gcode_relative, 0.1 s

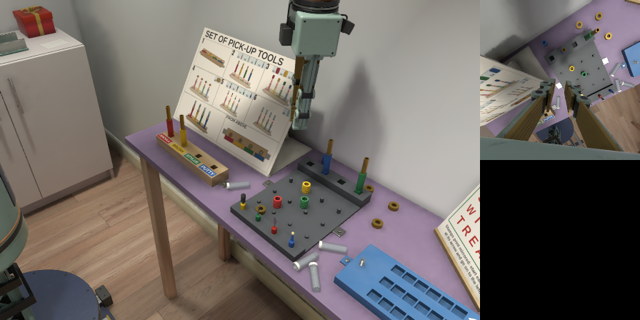R 692 -481 194, -2 2 -100, -61 -79 -1, 25. Camera 74 -961 637, 54 59 -59, 74 -67 1

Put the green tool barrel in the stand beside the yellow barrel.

G91 G1 X9.9 Y-21.3 Z-1.2
